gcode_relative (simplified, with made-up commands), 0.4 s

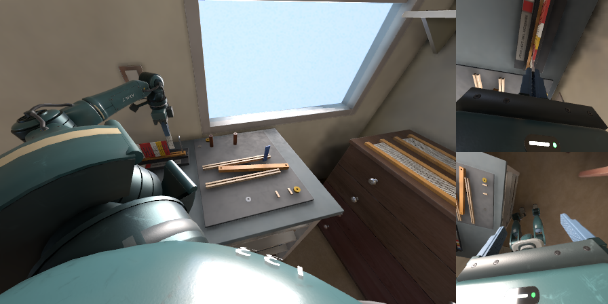R 390 -145 472, 0 0 -100, 0 -100 0, 110. L 267 645 166, -1 0 -100, 52 86 0, 3. Base. Head 47 42. Camera 86 61 548, 51 54 -67, 73 -68 0

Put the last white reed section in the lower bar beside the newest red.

T2 G91 G1 X-0.5 Y0.7 Z-22.0 A0.0 B0.0 C0.0 S0.3
